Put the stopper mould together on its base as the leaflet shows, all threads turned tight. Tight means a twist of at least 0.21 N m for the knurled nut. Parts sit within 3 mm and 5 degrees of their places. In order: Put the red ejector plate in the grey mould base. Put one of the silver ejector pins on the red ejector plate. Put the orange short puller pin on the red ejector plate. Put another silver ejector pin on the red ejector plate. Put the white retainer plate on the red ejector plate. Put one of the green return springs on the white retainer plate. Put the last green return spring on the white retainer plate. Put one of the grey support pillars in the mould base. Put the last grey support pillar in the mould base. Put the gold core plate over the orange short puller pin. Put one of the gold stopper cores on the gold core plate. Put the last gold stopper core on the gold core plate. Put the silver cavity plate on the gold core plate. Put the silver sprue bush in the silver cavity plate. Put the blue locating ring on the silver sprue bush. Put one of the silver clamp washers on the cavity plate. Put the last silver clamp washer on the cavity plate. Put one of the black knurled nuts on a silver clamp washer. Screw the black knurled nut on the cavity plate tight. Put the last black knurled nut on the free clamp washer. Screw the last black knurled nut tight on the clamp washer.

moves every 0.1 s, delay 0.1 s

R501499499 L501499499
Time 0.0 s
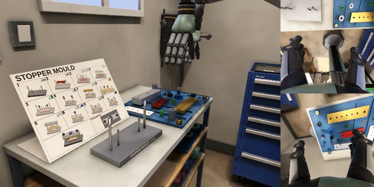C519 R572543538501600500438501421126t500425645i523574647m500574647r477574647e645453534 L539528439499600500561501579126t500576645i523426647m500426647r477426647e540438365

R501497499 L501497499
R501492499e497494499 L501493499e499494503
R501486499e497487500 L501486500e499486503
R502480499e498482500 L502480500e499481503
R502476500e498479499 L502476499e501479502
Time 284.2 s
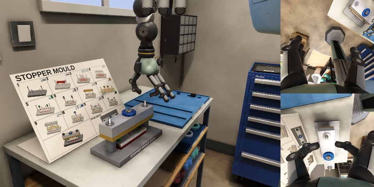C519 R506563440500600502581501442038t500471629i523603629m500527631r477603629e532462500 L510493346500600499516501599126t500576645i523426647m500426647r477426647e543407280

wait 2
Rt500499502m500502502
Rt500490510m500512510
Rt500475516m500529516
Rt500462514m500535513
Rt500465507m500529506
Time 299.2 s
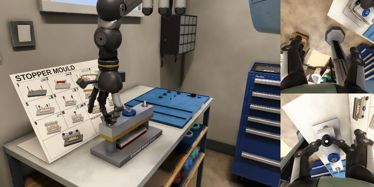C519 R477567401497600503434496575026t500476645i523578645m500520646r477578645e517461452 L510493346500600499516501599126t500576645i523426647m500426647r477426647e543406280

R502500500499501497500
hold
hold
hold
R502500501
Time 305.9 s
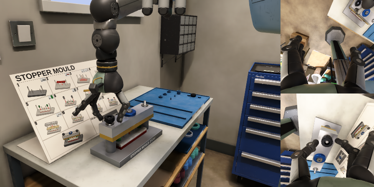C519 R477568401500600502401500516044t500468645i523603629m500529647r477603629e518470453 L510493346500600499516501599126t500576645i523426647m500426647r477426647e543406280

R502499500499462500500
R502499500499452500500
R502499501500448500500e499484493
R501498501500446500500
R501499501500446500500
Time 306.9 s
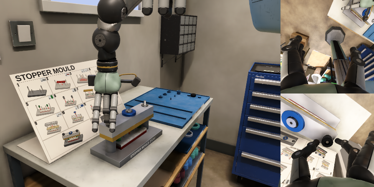C519 R477568401500600502518502402043t500469645i523603629m500529646r477603629e518455449 L510493346500600499516501599126t500576645i523426647m500426647r477426647e543406280

R501500501500446499500e499503497
R500498501500446500500e500502498
R501499501500446500500e500500497
R502499501500446500500e500501498
R502499501500446500500e499501499
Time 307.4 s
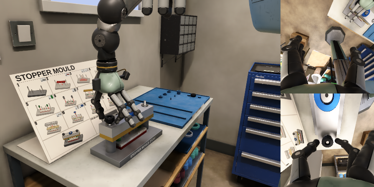C519 R477568401500600502594501466043t500469645i523603629m500529646r477603629e518455448 L510493346500600499516501599126t500576645i523426647m500426647r477426647e543406280

R501499501500446500500e499502499
R501499501500446500500e500501498
R502499501500446499500e500501497
R501499501500445500500e500501498
R501499501500446500500e499502499
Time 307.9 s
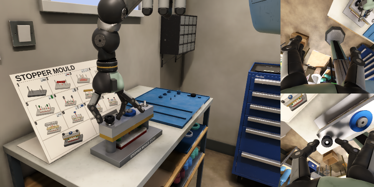C519 R477568401500600502577499563043t500469645i523603629m500529646r477603629e518455448 L510493346500600499516501599126t500576645i523426647m500426647r477426647e543406280

R502499501500447500500e500502499
R502499501500447500500e500501499
R501499501500446499500e499501497
R501499501500446499500e499503498
R501499500499446500500e501501498
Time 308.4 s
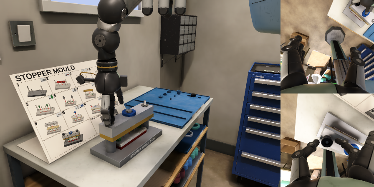C519 R477568401500600502486498599043t500469645i523603629m500529646r477603629e518455448 L510493346500600499516501599126t500576645i523426647m500426647r477426647e543406280

R502500500499447500500
R502499501500455500500
R502499501500466500500
R502499501500481500500
hold
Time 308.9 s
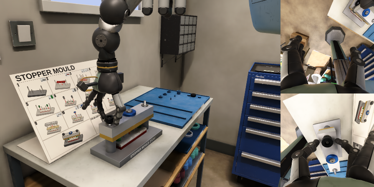C519 R477568401500600502423499564043t500469645i523603629m500529646r477603629e518451445 L510493346500600499516501599126t500576645i523426647m500426647r477426647e543407280

hold
Rt500509500i500501499m500491500r500501499
Rt500510500m500492502
Rm500492502
Rm500491501
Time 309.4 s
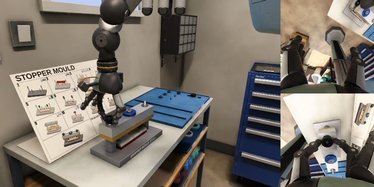C519 R477568401500600502423499564029t500476645i523604628m500523648r477603628e518451445 L510493346500600499516501599126t500576645i523426647m500426647r477426647e543407280

Rt500504500m500490500
Rt500506499m500488499
Rt500508498m500488498
Rt500510498
Rt500512496
Rt500513495
hold
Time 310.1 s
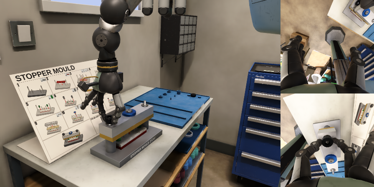C519 R477568401500600502423499564026t500478645i523604628m500522650r477603628e518451445 L510493346500600499516501599126t500576645i523426647m500426647r477426647e543407280

hold
R501500501500511500500
R500499502500524500500
R500499502499537500500
R501500502499547500500
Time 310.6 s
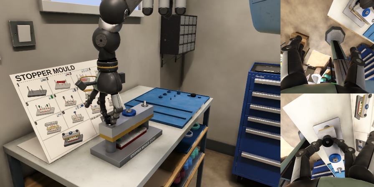C519 R477568400500600502449498586026t500479645i523604628m500522650r477603628e518454447 L510493346500600499516501599126t500576645i523426647m500426647r477426647e543407280

R501499502500551500500
R501499502500552500500
R501499502500553500500
R501499502500552501500
R501499502500552501500
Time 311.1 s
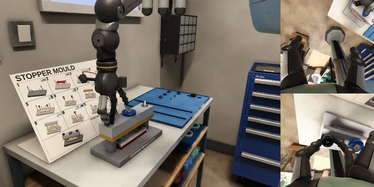C519 R477568400500600502544498590026t500479645i523604628m500522651r477603628e518462451 L510493346500600499516501599126t500576645i523426647m500426647r477426647e543406280

R502499502500552500500
R502499502500553500500e502512502
R502499502500552501500e501507501
R502499502500551501500e500502499
R502499502500552501500e500498498
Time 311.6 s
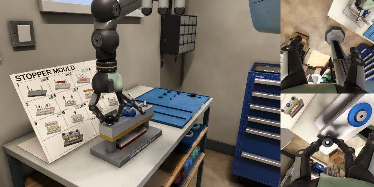C519 R477568401500600502599499512026t500478645i523604628m500522650r477603628e518467453 L510493346500600499516501599126t500576645i523426647m500426647r477426647e543406280

R502499502500553501500e501500500
R502499501500552501500e501500499
R502499501500552500500e501502498
R502499501500552500500e501500498
R502499501500552501500e499500497
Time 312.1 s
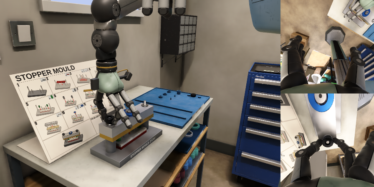C519 R477568401501600501563501423026t500479645i523604628m500522651r477603628e518467453 L510493346500600499516501599126t500576645i523426647m500426647r477426647e543406280

R502499501500552501500e500499499
R502499501500552501500e499500497
R502499500500552501500e500501498
R502499500500553500500e500503497
R501498500500553500500e500501496
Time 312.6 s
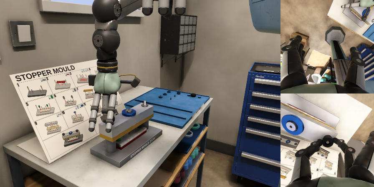C519 R477568401500600501470501405026t500479645i523604628m500522651r477603628e518467454 L510493346500600499516501599126t500576645i523426647m500426647r477426647e543406280

R501499500501552500500e501500495
R501499500501552501500e500501495
R501498501500553501500e499499498
R501498501500551500500
R500499501500543500500
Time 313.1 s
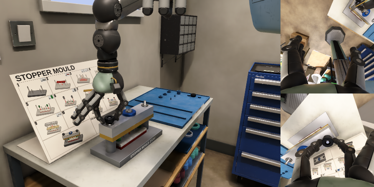C519 R477568401500600501404500473026t500479645i523604628m500522651r477603628e518468454 L511493346500600499516501599126t500576645i523426647m500426647r477426647e543406280

R500499501500533500500e501506498
R500498501500519500500
hold
hold
Rt500501500m500490498
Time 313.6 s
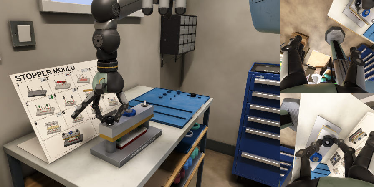C519 R477568401500600501400500505026t500479645i523604628m500522651r477603628e518470454 L510493346500600499516501599126t500576645i523426647m500426647r477426647e543406280

Rt500501500m500497499
Rt500501500m500501500
R502499501500498500500t500501499
R502499501500489500500t500501499m500502500
R501499502500477500500t500500499m500502500
